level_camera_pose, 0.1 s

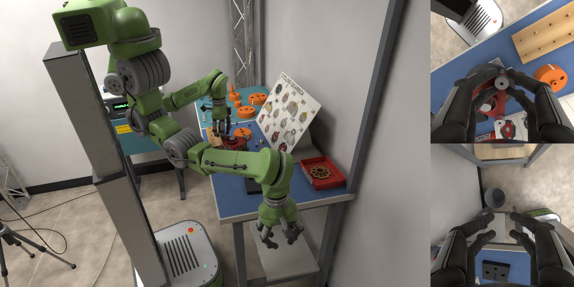R 110 628 454, 10 99 2, -98 10 -15, 25, tips 18 -20 146, 18 21 147, -18 21 147, -18 -20 147. L -35 642 1033, 0 100 0, 35 0 94, 14, tips 19 15 147, 18 -15 147, -18 -15 146, -18 15 146. Base. Camera 759, -6 56 83, 99 11 0
R528657363510599502402510485025t500500500i500500500m500500500r500500500 L491660508500600500535500594014t500500500i500500500m500500500r500500500 B500500500

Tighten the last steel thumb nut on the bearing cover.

R527657363510599502402510485025 L491661508500600500483500599014i500499500m500499500r500501500
